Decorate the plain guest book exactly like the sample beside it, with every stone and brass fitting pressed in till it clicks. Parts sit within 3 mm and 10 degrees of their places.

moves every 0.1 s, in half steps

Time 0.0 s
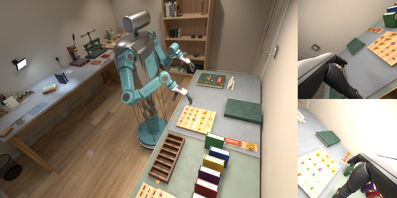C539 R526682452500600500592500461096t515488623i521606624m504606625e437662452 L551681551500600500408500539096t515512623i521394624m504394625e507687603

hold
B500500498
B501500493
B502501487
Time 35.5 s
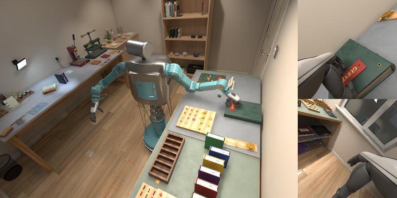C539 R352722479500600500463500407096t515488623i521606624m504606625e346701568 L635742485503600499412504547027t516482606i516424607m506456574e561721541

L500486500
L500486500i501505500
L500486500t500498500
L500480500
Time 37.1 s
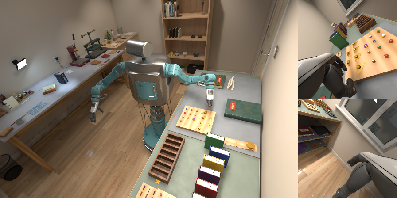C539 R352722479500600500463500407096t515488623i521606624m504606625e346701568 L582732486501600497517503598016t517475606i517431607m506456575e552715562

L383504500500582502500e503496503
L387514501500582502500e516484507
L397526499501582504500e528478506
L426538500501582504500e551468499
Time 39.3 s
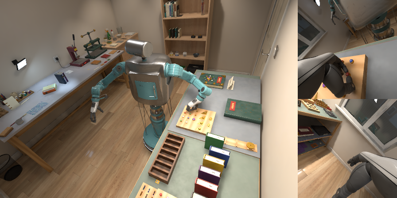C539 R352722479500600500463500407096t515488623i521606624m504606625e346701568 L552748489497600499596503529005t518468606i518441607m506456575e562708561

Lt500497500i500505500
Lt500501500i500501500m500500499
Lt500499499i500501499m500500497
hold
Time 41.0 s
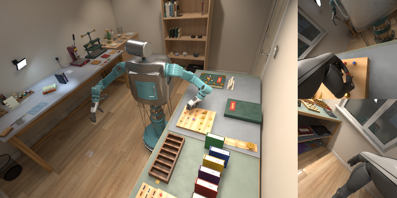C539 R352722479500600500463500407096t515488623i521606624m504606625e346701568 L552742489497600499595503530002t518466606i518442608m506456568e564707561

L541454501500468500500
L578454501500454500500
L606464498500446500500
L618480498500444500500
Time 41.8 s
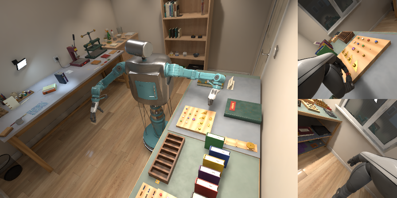C539 R352722479500600500463500407096t515488623i521606624m504606625e346701568 L590732488497600497556504583002t518466606i518442608m506456568e568702562

L625502498500442498500
L623502499502442498500
L623502499502442498500
L625502498500442498500
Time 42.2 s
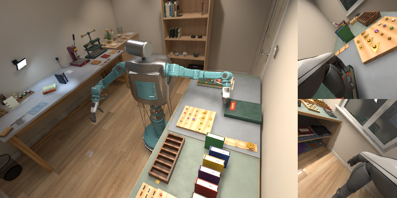C539 R352722479500600500463500407096t515488623i521606624m504606625e346701568 L619732487499600497512504599002t518466606i518442608m506456568e574699557

L625502498500442498500
L625502498502444498500
L624502496502444498500
L624504496502442498500
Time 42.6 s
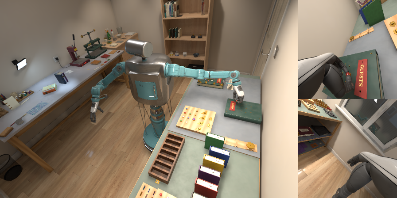C539 R352722479500600500463500407096t515488623i521606624m504606625e346701568 L645732486500600496471504596002t518466606i518442608m506456568e582695548

L608510498502442498500
L580516498501442496500
L549518499501448496500
L525516500502460498500
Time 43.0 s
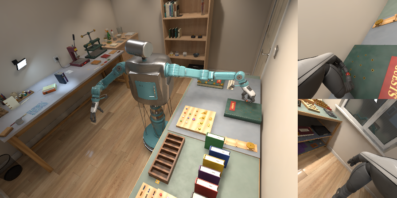C539 R352722479500600500463500407096t515488623i521606624m504606625e346701568 L663734485501600496436504576002t518466606i518442608m506456568e586693541

L510512500502474498500
L502508500502488498500
hold
hold
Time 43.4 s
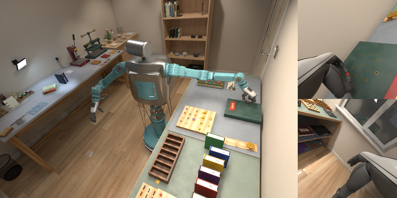C539 R352722479500600500463500407096t515488623i521606624m504606625e346701568 L664736485503600497427504568002t518466606i518442608m506456568e585694541

hold
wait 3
L494512493
L491524488
L494524491
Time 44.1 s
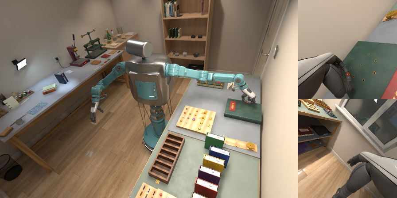C539 R352722479500600500463500407096t515488623i521606624m504606625e346701568 L663738484503600498427504568002t518466606i518442608m506456568e585696540

L497518497
L500514500
L500512500
hold
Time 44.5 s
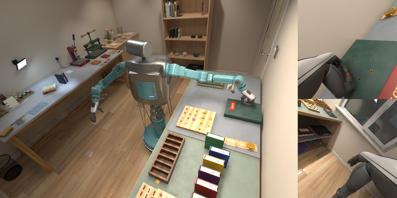C539 R352722479500600500463500407096t515488623i521606624m504606625e346701568 L663742484503600498427504569002t518466606i518442608m506456568e584697540

hold
hold
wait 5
L500502500t500499500i500502499
Lt500499500i500501500
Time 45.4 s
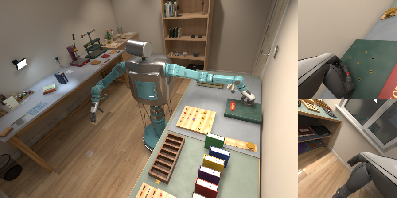C539 R352722479500600500463500407096t515488623i521606624m504606625e346701568 L663742484503600498427504568002t518466606i518442608m506456568e584697540

Lt500501500i500499500
L500500500t500502500i500498500
L500496500t500503500i500497500
L500490500t500503500i500497500
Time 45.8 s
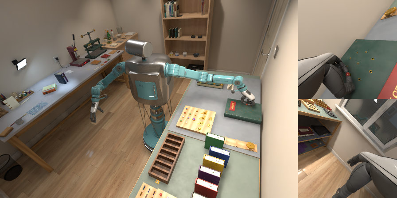C539 R352722479500600500463500407096t515488623i521606624m504606625e346701568 L663742484503600498427504568005t518468606i518440608m506456568e584697540

L500480500t500508500i499491499m500500503
L496472499500502500500t500505500m500500504
L476466493500512500500m500500505
L450466489500524500500
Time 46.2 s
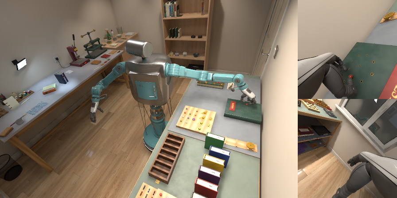C539 R352722479500600500463500407096t515488623i521606624m504606625e346701568 L661736483503600497430504571016t517474606i517432607m506456571e584696542

L417472480500540500500m500500502
L391480472500552502500
L376490469500558502500m500500501
L374498467500560502500
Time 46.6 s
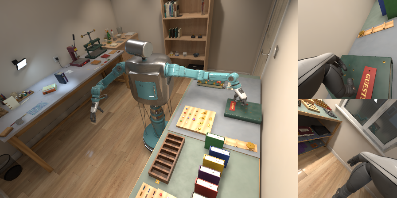C539 R352722479500600500463500407096t515488623i521606624m504606625e346701568 L640732478502600497457504590016t518474606i517431607m506456573e579698550

L374502467500560502500
L374502467498558502500
L372502468498558502500
L372500468500560502500
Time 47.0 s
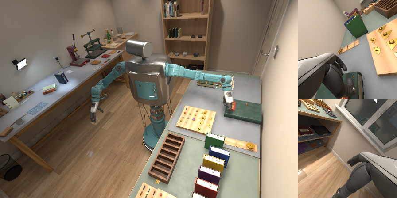C539 R352722479500600500463500407096t515488623i521606624m504606625e346701568 L613732472501600496498504600016t518474606i517431607m506456574e575701554

L373500465500560502500
L373502465500560502500
L373502465500560502500
L374500467500560502500
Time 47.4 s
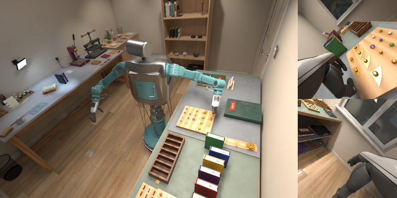C539 R352722479500600500463500407096t515488623i521606624m504606625e346701568 L586732466500600497540503592016t518474606i517431607m506456574e575702553

L373500465500560502500
L373500465500560502500
L373500465500558502500
L373502465498558502500
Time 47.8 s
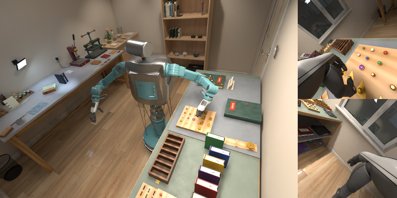C539 R352722479500600500463500407096t515488623i521606624m504606625e346701568 L563732460499600498571502570016t518474606i517431607m506456574e580702543

L375512467498558502500
L387526471500560502500
L421538479500560502500
L456544487500556502500
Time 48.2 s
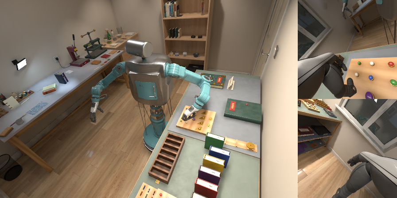C539 R352722479500600500463500407096t515488623i521606624m504606625e346701568 L537737455497600499596503529016t518474606i517431607m506456574e584701525

L482534494500546502500
L495520497498534500500
L500508498498518500500
hold
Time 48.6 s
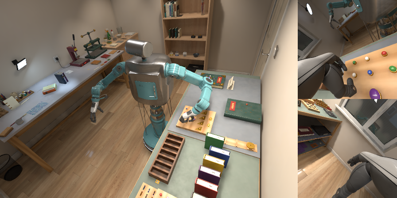C539 R352722479500600500463500407096t515488623i521606624m504606625e346701568 L534742454497600500600503504016t518474606i517431607m506456574e585700517

hold
hold
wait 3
L498512511t500495500i500504500
L498524517
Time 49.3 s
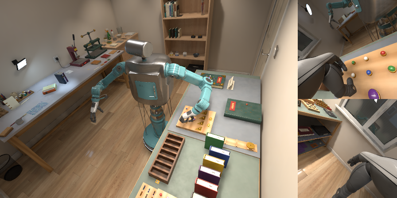C539 R352722479500600500463500407096t515488623i521606624m504606625e346701568 L534744455496600500600504504013t518472606i517433607m506456574e585700518

L499530515i500504501
L499526506i500504500
L500516500t500499500i501505500
Lt500499500i501505500
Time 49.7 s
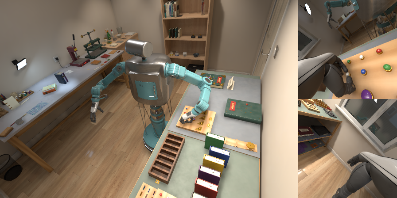C539 R352722479500600500463500407096t515488623i521606624m504606625e346701568 L534748456496600500600504504007t518469606i518438608m506456574e584701520

Lt500498500i501505500
Lt500497500i499500500
Lt500497500i500499500
Lt500501500i500501500
Lt500500499i500503499m500500498
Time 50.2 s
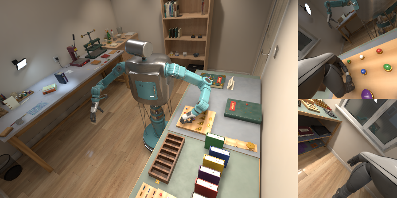C539 R352722479500600500463500407096t515488623i521606624m504606625e346701568 L534748456496600499600504504004t518467606i518439608m506456574e584702520

Lm500500497
Lt500499500m500500497
Lm500500497
Lm500500497
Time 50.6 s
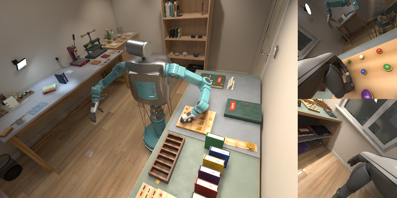C539 R352722479500600500463500407096t515488623i521606624m504606625e346701568 L534748456496600500600504504003t518467605i518441607m506456570e584702520

Li500502500
hold
Lt500499500i500503500m500500499
hold
Lt500498499m500500499
hold
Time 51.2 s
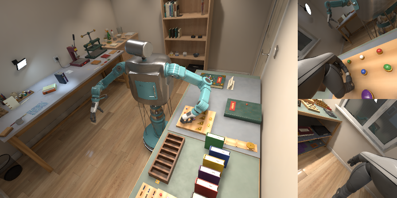C539 R352722479500600500463500407096t515488623i521606624m504606625e346701568 L534748456496600500600504504002t518466606i518442608m507456568e584702520

hold
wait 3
L500500500
L500498500
L500494500
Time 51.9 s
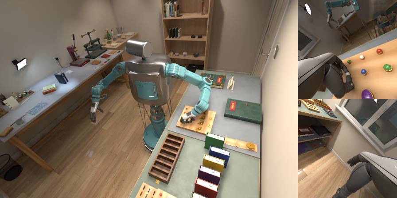C539 R352722479500600500463500407096t515488623i521606624m504606625e346701568 L534747456496600500600504504002t518466606i518442608m507456567e584701520

L500488500t500499500
L500478500
L502470502
L511460504500492500500
